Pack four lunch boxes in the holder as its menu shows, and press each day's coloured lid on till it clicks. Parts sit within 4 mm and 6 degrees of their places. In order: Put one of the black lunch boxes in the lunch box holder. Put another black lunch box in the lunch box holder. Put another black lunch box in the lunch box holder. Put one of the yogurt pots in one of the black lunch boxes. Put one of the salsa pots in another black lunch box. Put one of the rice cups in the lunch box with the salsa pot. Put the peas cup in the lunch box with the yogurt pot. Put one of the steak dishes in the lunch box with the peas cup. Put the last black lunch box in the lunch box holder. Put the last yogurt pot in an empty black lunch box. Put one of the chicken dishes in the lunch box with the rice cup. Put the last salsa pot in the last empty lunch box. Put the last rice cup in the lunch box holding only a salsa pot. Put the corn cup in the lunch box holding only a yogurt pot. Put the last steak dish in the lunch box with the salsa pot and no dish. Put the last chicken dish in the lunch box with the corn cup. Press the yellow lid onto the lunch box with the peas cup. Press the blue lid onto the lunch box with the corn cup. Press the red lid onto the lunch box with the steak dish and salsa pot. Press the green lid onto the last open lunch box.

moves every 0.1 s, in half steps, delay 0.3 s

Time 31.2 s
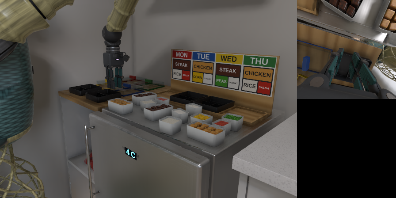C516 R459562526500600500427500432028e505435436

R478504505
R488502503
hold
hold
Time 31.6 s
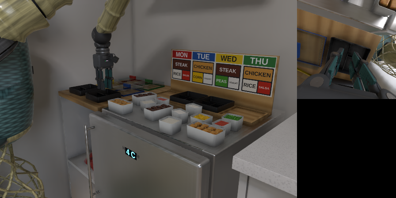C516 R448563528500600500427500432028e500434446

R500500500
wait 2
R498510500
R498522502
R498538502
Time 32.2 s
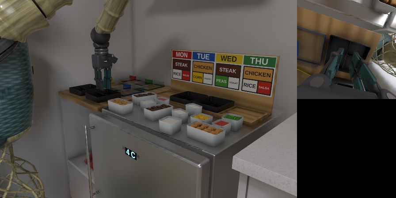C516 R447564528500600500427500432028e499434447

R500546502e503522522
R500538500e503522518
R500524500e501512510
R500512498e500504506
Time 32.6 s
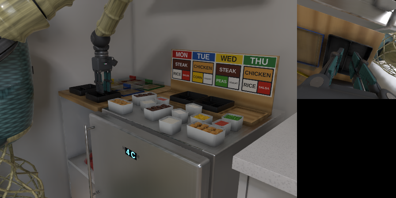C516 R447567529500600500427500432028e499436450

Re500502502
hold
hold
R498500500500502500472
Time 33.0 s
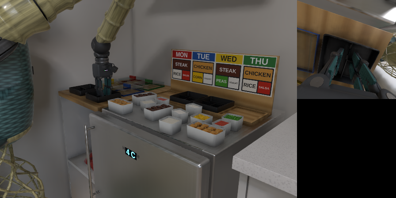C516 R447574529500600500427500432028e499439452

hold
hold
hold
hold
hold
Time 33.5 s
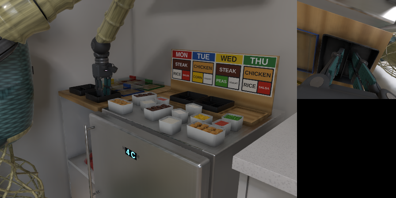C516 R447574529500600500426500432016e499439453

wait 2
R508478496
R521456491
R539440482e520476435
R558438473e529480417
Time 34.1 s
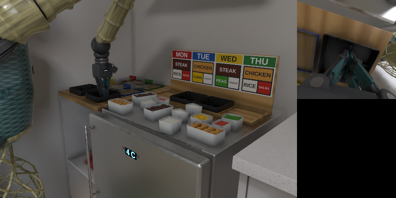C516 R447574528500600500426500432002e499439453

R578452464e535490410
R593470457e537498406
R597484453e535506410
R599490453e533510412
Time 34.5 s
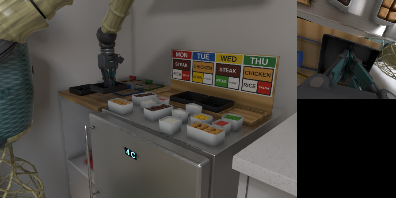C516 R455563525500600500426500432002e503434440

R599494453e529514415
R599496453e524514419
R601496453e522516419
R601496453e520518421
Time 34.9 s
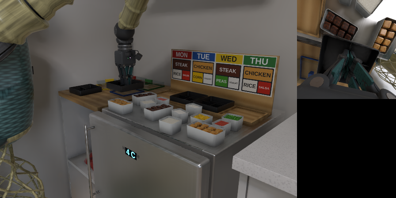C516 R478558514499600500427500432002e510436420

R599498453e518520427
R599498453e514520429
R599500453e512520435
R599498453e509522438
